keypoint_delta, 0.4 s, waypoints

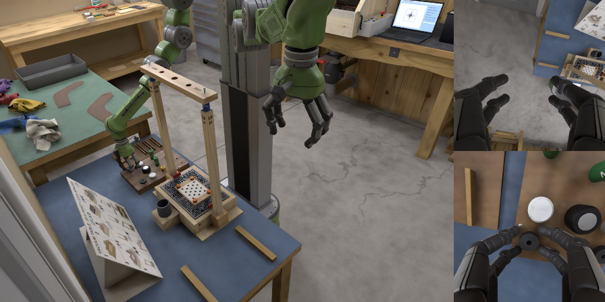R -536 957 1192, 0 100 0, 82 0 -57, 27, tips 19 -22 147, 18 22 146, -18 22 146, -18 -22 146. L 119 369 554, 0 100 0, -78 0 63, 65, tips 18 41 146, 18 -41 146, -18 -41 146, -18 41 146. Base. Camera 1663, -4 60 80, 100 6 0

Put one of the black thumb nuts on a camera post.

R500500500506500495494500503t500505500i500496500m500495500r500504500 L499500500497500502504500497t500500500i500499500m500500500r500500500 B500500500
